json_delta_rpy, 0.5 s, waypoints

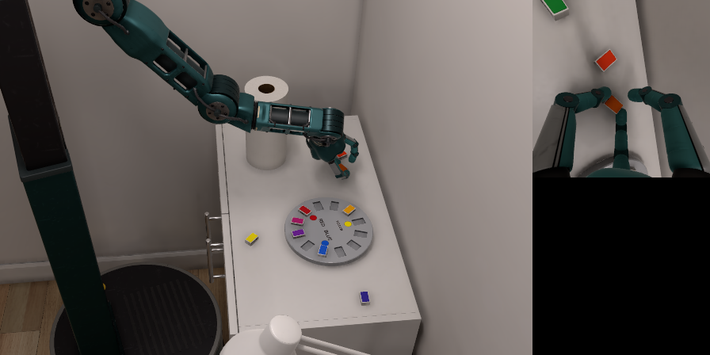R 611 -119 32, 54 3 -84, 48 -83 28, 31, tips 0 -26 152, 18 10 151, -21 12 152. Base. Camera -79 -1288 1255, 27 67 -69, 93 -37 0

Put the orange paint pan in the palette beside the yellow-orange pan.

{"arm": {"position": {"x": -18.7, "y": -28.5, "z": 39.1}, "rotation": {"roll": -0.3, "pitch": 1.1, "yaw": -15.8}, "grip": 0.10, "thumb": {"thumb_x": 0.0, "thumb_y": 3.0, "thumb_z": -0.9}, "index": {"index_x": -0.1, "index_y": -0.3, "index_z": -0.2}, "middle": {"middle_x": 4.6, "middle_y": -2.8, "middle_z": -2.0}}, "base": {"forward": -0.1, "left": 0.0, "turn_left": 0.0}}
